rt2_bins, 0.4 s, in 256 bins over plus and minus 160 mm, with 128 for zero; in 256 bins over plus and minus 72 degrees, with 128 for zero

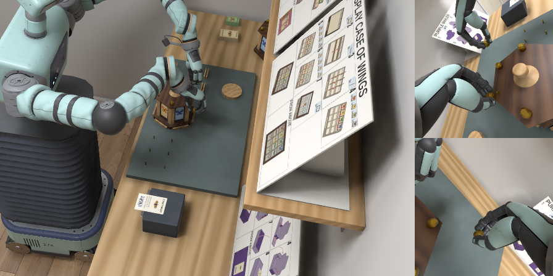R 582 -50 988, 0 1 -100, 100 0 0, 8, tips 12 28 105, 20 48 105, 5 49 105. L 561 94 984, 0 1 -100, -59 81 1, 8, tips 13 -28 105, 20 -50 105, 6 -49 105. Base. Camera 636 -1214 2199, 0 65 -76, 99 10 9

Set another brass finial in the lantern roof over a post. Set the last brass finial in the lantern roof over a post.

0 55 168 130 128 127 122 255 128 128 128 128 128 128 128 128 128 128 121 127 128 128 134 255 128 128 128 128 128 128 128 128 128 128 128 128
